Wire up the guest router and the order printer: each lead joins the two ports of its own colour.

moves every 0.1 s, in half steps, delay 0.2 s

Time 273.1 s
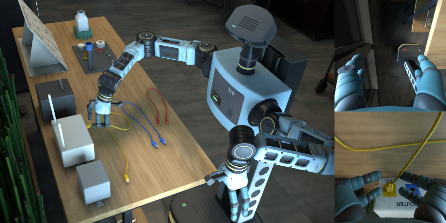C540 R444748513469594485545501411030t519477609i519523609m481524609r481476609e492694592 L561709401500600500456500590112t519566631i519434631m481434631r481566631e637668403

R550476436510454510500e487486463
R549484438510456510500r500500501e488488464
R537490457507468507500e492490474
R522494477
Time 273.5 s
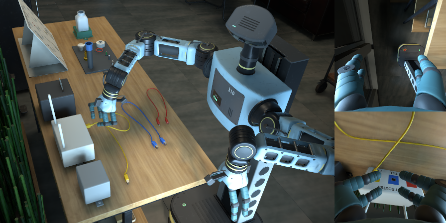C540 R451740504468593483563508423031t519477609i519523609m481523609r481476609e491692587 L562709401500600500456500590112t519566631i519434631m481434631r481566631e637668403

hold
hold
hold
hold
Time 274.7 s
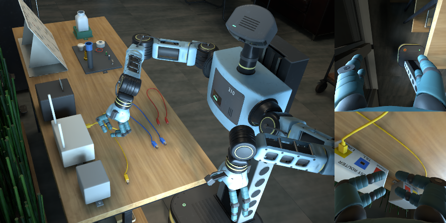C540 R465737486467592476589521459015t519485609i519516609m481516609r481484609e488689576 L562709401500600500456500590112t519566631i519434631m481434631r481566631e637667403

R552488435508452512500t500505500i500495500m500495500r500505500e499486446
R552488435508452512500t500505500i500495500m500495500r500505500e502482443
R553488437508452512500t500505500i500495500m500495500r500505500e503486445
R553488437508452512500t500504500i500495500m500495500r500505500
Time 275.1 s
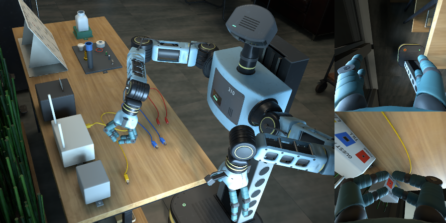C540 R473735475469591473595528486003t519491609i519510609m481510609r481489609e488688567 L562709401500600500456500590112t519566631i519434631m481434631r481566631e637667403

R549488441508456509500t500502499i500498498m500498498r500503498
R543490446507462507500t500504497i500495496m500495496r500505496
R532490459504470507500t500502498i500497498m500497498r500503498
R525492471503476506500t500502499
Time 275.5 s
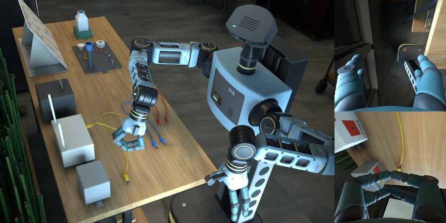C540 R481733464471591470593534513000t519494609i519507609m481507609r481493609e489685558 L562709401500600500456500590112t519566631i519434631m481434631r481566631e637667403

R516494485
Rm500498499
R504498499
Rt500501499
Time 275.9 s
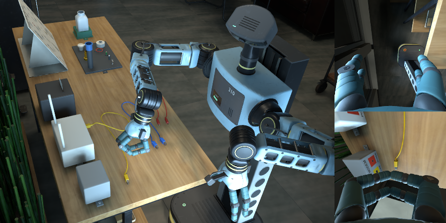C540 R485732459472591468590536525000t519495609i519507609m481506609r481493609e490685552 L562709401500600500456500590112t519566631i519434631m481434631r481566631e637667403

hold
Ri500498499
Ri500498498m500493502r500506502
Rr500493507
Rt500502499i500497498m500492502r500490507
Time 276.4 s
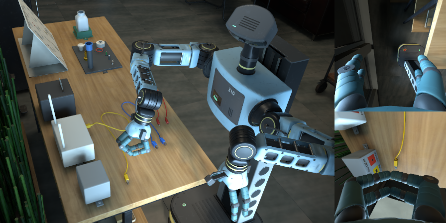C540 R486732458472590468590536525000t519495609i519507609m481506609r481493609e490685552 L562709401500600501456500590112t519566631i519434631m481434631r481566631e637667403

Rm500492502r500489507
Rm500492502r500491506
Rm500492501r500493505
Rm500492501r500494505
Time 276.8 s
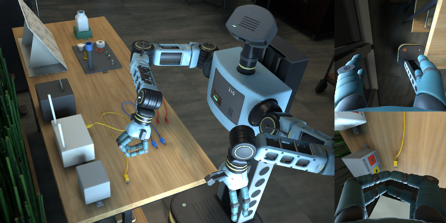C540 R485732458472590468590536525000t519495609i519507609m481499613r481484618e490685552 L562709401500600501456500590112t519566631i519434631m481434631r481566631e637667403

Rm500496503r500494505
Rm500499504r500494504
Rm500502505r500494504
Rr500493504
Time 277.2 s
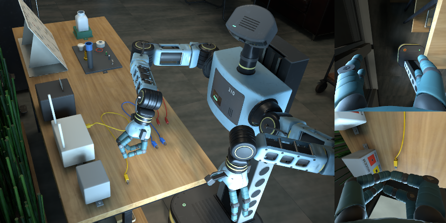C540 R485732458472590468590536525000t519495609i519507609m481492616r481477624e490685552 L562709401500600501456500590112t519566631i519434631m481434631r481566631e637667403

Rr500494503
Rr500493503
Rr500493503
Rr500493503
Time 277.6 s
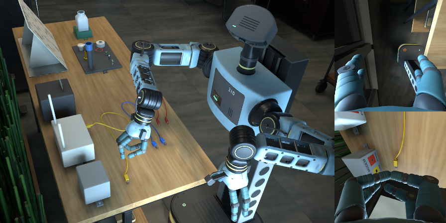C540 R485732458472590468590536525000t519495609i519507609m481494620r481470628e490685552 L562709401500600501456500590112t519566631i519434631m481434631r481566631e637667403

hold
hold
R501498504
hold
hold
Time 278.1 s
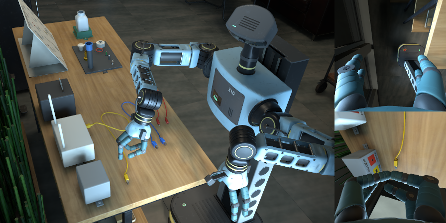C540 R486732458472590468590536525000t519495609i519507609m481494620r481462631e490685552 L562709401500600501456500590112t519566631i519434631m481434631r481566631e637667403

R500500503
R500500503
hold
R500502503
R501518504
R501540504
R501564504
R501580504
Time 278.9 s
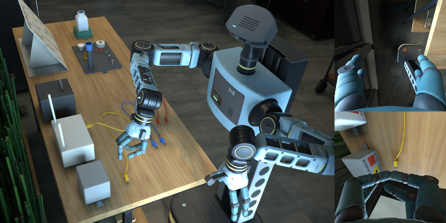C540 R485733459472590468590536525000t519495609i519507609m481494620r481462631e490685552 L562709401500600501456500590112t519566631i519434631m481434631r481566631e637667403

R501588504
R501588504
R501580504
R501568504e503528494
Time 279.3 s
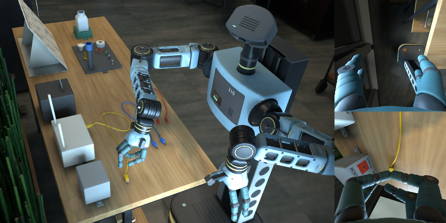C540 R485745459472591468590536525000t519495609i519507609m481494620r481462631e489691552 L562709401500600501456500590112t519566631i519434631m481434631r481566631e637667403

R501550504e501518499
R501536504
hold
hold
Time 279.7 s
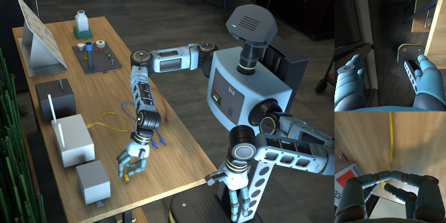C540 R485757459472591468590536525000t519495609i519507609m481494620r481462631e490696552 L562709401500600500456500590112t519566631i519434631m481434631r481566631e637667403

hold
R500502503
hold
hold
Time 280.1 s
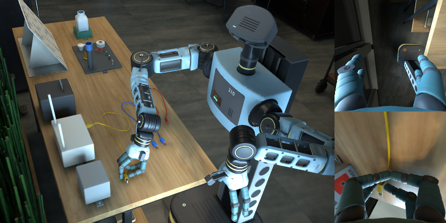C540 R485759459472590468590536525000t519495609i519507608m481494620r481462631e490697552 L562709401500600501456500590112t519566631i519434631m481434631r481566631e637668403

Rr500516500
hold
Rr500520497
Rr500521495
Rm500499500
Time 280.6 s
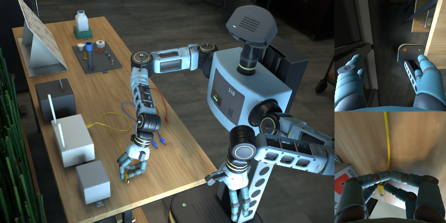C540 R485759459472591468590536525000t519495609i519506608m481494620r481470632e490697552 L562709401500600501456500590112t519566631i519434631m481434631r481566631e637668403

Rm500497500r500520494
Rm500495499r500520494
R501504501500500500500m500493498
Rm500492497
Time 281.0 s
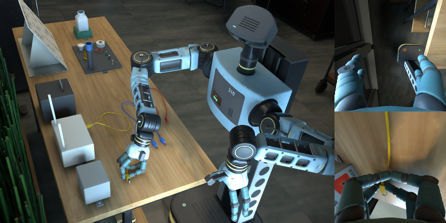C540 R485759459472590467590537525000t519495609i519507608m481496621r481474631e490697552 L562709401500600500456500590112t519566631i519434631m481434631r481566631e637668403

Rm500491495
Rm500490494
hold
R500502503
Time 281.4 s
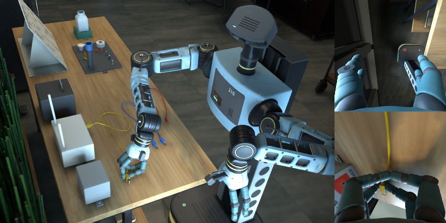C540 R485759459472590467590537525000t519495609i519507608m481495622r481473631e490697552 L562709401500600500456500590112t519566631i519434631m481434631r481566631e637668403

hold
R500488503
R500464503
R500442500496506493500
R504432499492514483500
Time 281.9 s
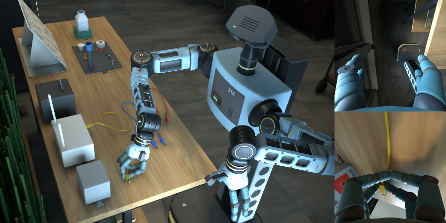C540 R485759459472590468590537525000t519495609i519507609m481495621r481473631e490697552 L562709401500600501456500590112t519566631i519434631m481434631r481566631e637668403

R507442496488520473500
R507458496487524466500
R507476496486526461500
R507484496486528461500
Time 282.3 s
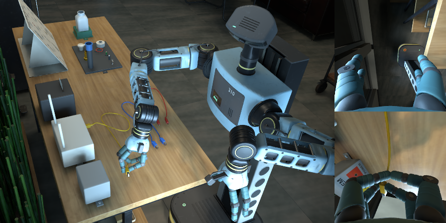C540 R486749458478591465594528516000t519495609i519507609m481495622r481473631e489694553 L562709401500600500456500590112t519566631i519434631m481434631r481566631e637668403

R507490496486528461500
R507490496484528463500
R507490496483528461500
R507490496483528461500
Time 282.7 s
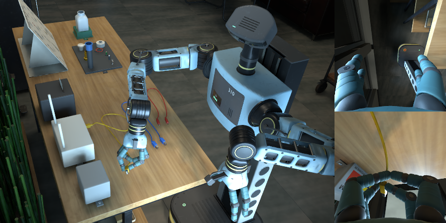C540 R487746457493592460600508499000t519495609i519507609m481495622r481473631e489696555 L562709401500600501456500590112t519566631i519434631m481434631r481566631e637668403

R507490496483528461500
R507490496483528461500
R507492496486528461500e501516518
R507492496484528463500
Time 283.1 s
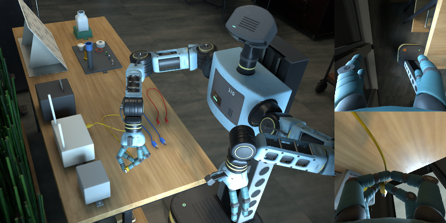C540 R489745456505588452597485484000t519495609i519507609m481495622r481473631e489700558 L562709401500600501456500590112t519566631i519434631m481434631r481566631e637668403

R507492496484528463500
R509492497483528461500
R509490497484528460500
R509492497484528460500
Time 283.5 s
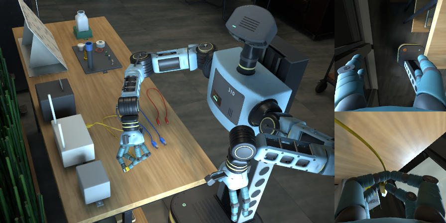C540 R490743455515581443588463471000t519495609i519507609m481495622r481473631e489703562 L562709401500600501456500590112t519566631i519434631m481434631r481566631e637668403

R507492496483528461500
R510492496483526461500
R509492497484528463500
R510492496484528463500
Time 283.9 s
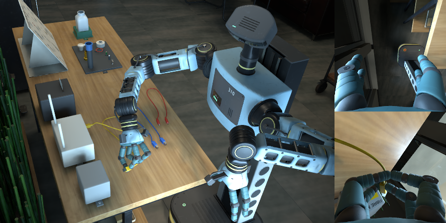C540 R492742453522571433572441462000t519495609i519507609m481495622r481473631e490708566 L562709401500600501456500590112t519566631i519434631m481434631r481566631e637668403

R510492496483528461500
R510492496483528461500
R510492496483528461500
R509492497483528461500
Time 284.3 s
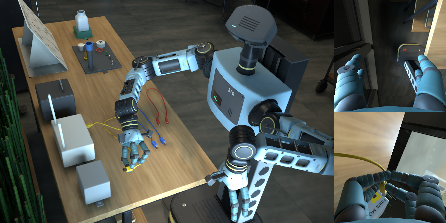C540 R493741452525559423550424458000t519495609i519507609m481495622r481473631e491712569 L562709401500600501456500590112t519566631i519434631m481434631r481566631e637668403

R507496496483526461500
R504500493484526460500
R493514490487524466500e513526505
R475536482491518476500e514530489
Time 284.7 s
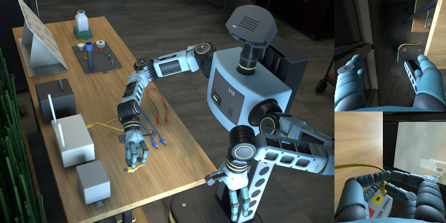C540 R494739451524546414525412460000t519495609i519507609m481495622r481473631e493717573 L562709401500600501456500590112t519566631i519434631m481434631r481566631e637668403

R461544479493512487500e514530474
R454536477e510524466
R462520483
R478508491
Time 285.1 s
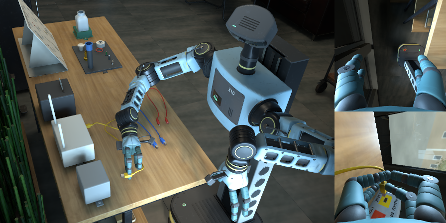C540 R490744447521538410509408463000t519495609i519507609m481495622r481473631e496722572 L562709401500600500456500590112t519566631i519434631m481434631r481566631e637668403

R492500497500500500500
hold
R500498503
hold
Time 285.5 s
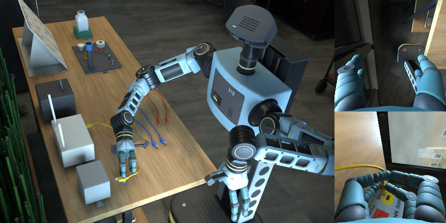C540 R486746445521538410509407463000t519495609i519507609m481495622r481473631e496724569 L562709401500600501456500590112t519566631i519434631m481434631r481566631e637668403

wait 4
R497498500499496499500
R492496497497490497500
R487496495497488497500
R487494493497486497500
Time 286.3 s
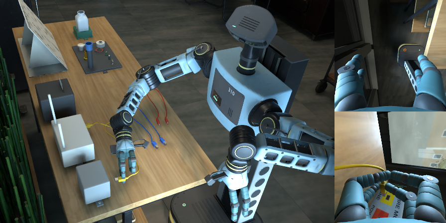C540 R486746445522538410509407463000t519495609i519507609m481495622r481473631e496724568 L562709401500600500456500590112t519566631i519434631m481434631r481566631e637668403

R485496492497488497500
R485496492497490497500
R486496494
R487496495499496499500
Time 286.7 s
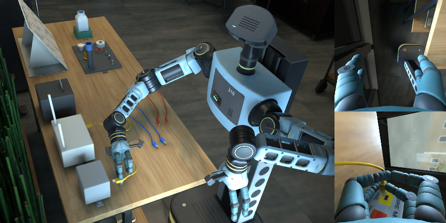C540 R483746444529536411510407465000t519495609i519507609m481495622r481473631e497725564 L562709401500600500456500590112t519566631i519434631m481434631r481566631e637668403

R489496497
R489498497
R492500497
R493500498
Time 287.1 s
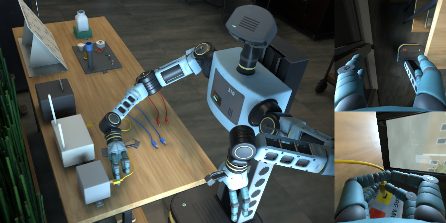C540 R481745443532535412509406466000t519495609i519507609m481495622r481473631e497725560 L562709401500600500456500590112t519566631i519434631m481434631r481566631e637668403

R494498500499504501500
R494498500499506501500
R494498500500508500500
R494498500500508500500
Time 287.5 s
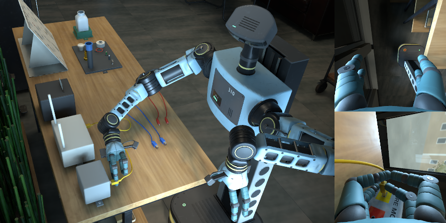C540 R480745442531535412509406467000t519495609i519507609m481495622r481473631e497725559 L562709401500600501456500590112t519566631i519434631m481434631r481566631e637668403

R493500501
R492500500
R492500500
R490498498
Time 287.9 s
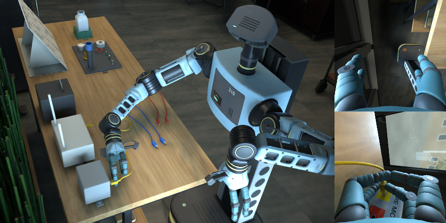C540 R479745442528535411508406466000t519495609i519507609m481495622r481473631e497725560 L562709401500600501456500590112t519566631i519434631m481434631r481566631e637668403

hold
hold
hold
hold
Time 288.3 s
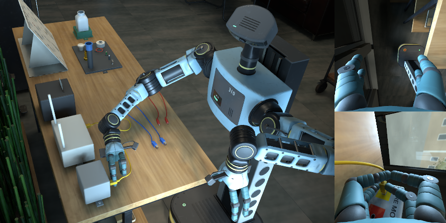C540 R479745441528535411508406466000t519495609i519507609m481495622r481473631e498725559 L562709401500600500456500590112t519566631i519434631m481434631r481566631e637668403

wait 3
Rt500499500i500499500m500498497r500485500
Rt500499500i500499500m500498495r500482499
Rt500501500i500500499r500481500
Rt500501500i500500499m500498495r500489499
Rm500497497r500501500
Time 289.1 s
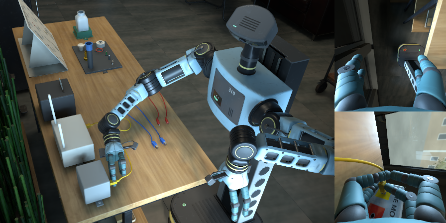C540 R478745441528535410508406466000t519494610i519507609m481494620r481465632e497725559 L562709401500600500456500590112t519566631i519434631m481434631r481566631e637668403

Ri500499500m500497500r500506500
Rm500498503r500507501
Rm500497502r500505500
Rm500497502
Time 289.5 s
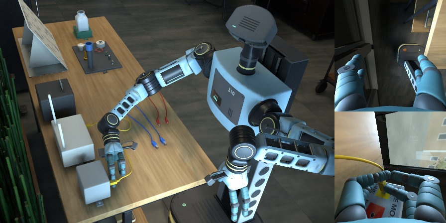C540 R478745441528535410508406466000t519494610i519508609m481493617r481458631e497725559 L562709401500600500456500590112t519566631i519434631m481434631r481566631e637668403

Rm500499503
Rm500501503
Rm500503502
Rm500505500
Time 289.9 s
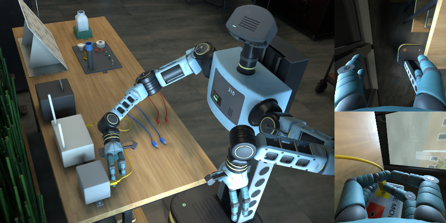C540 R478745441528535410508406466000t519494610i519508610m481492621r481463631e497725559 L562709401500600500456500590112t519566631i519434631m481434631r481566631e637668403

Rm500505498
R503498506501500501500t500485499i500514499m500526487r500513483
R499492517507500504500m500533479r500513480
R498490521515502510500t500487499m500524487
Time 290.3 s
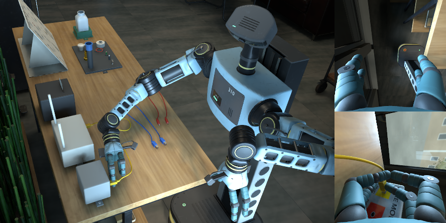C540 R478745441528535410508406466000t519494610i519508610m481496621r481463631e497725559 L562709401500600501456500590112t519566631i519434631m481434631r481566631e637668403

R501486518522502518500t500493500i500506500m500510495r500509485
R502488514530502524500t500498500m500500502r500504493e472440505
R505490509535502525500e472432496
R507492507537502528500
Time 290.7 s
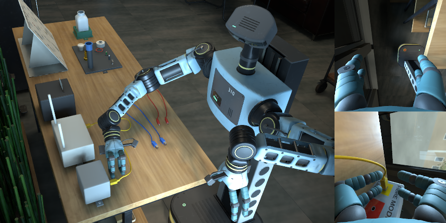C540 R477744444525542413512409460026t519479609i519521609m481523606r481476612e495722561 L562709401500600500456500590112t519566631i519434631m481434631r481566631e637668403

R508492506537502528500
R510494502539502529500
R510496499539502529500
R510498499540502528500
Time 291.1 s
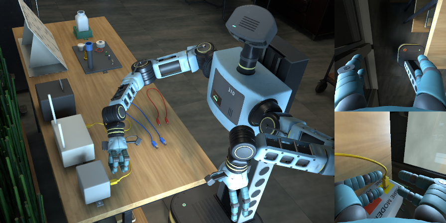C540 R478744445516562423525422442027t519478609i519522609m481522609r481479609e491711561 L562709401500600500456500590112t519566631i519434631m481434631r481566631e637668403

R510500496539502527500
R510502496537504528500
R510506496537504528500
R509510497539504529500
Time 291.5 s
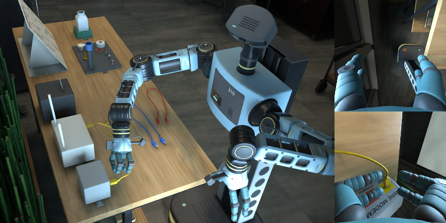C540 R480744444504579439535442427027t519478609i519522609m481522609r481479609e490702554 L562709401500600500456500590112t519566631i519434631m481434631r481566631e637668403

R509514497539502529500e521462431
R507516496539502529500e526466429
R506518497539502529500e531468427
R503520500536502527500
